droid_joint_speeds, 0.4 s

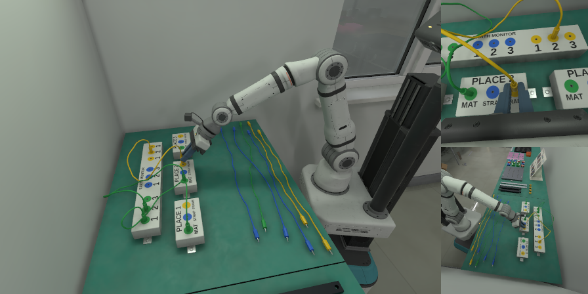R joints -12 17 102 9 20 -12, 686 142 876, 64 19 -75, 28 -96 0, 11. Torso joints 247. Base. Camera 471 822 1424, 9 -81 -59, -99 -10 -1

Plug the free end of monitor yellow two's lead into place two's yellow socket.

[0.00, 0.06, 0.07, 0.08, -0.14, -0.08, 1.00, -0.001, 0.000, 0.000, 0.000]
